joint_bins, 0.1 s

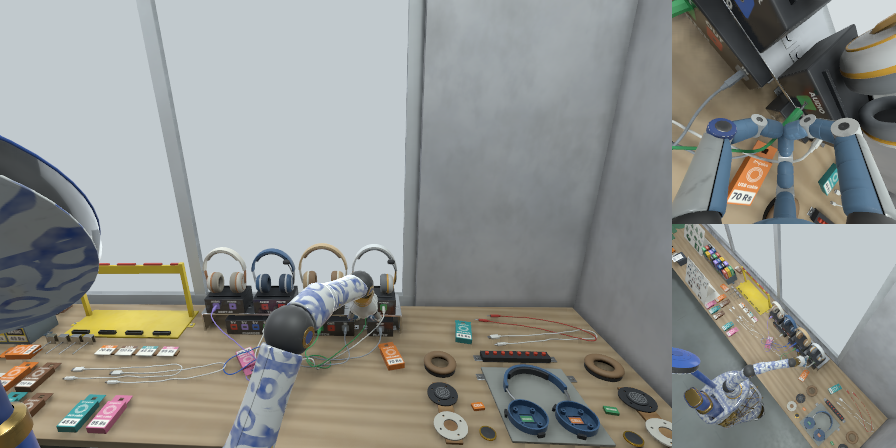R joints 26 33 2 75 18 38 28, 695 -241 109, 61 -6 -79, 32 -89 32, 2, tips 0 -10 133, 7 4 130, -6 6 134. Torso joints 326. Base. Camera -312 -239 784, 94 8 -33, 7 -100 -4

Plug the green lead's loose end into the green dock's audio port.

128 128 128 129 128 125 127 0 128 128 128 128 128 128 128 128 128 128 128 128 128
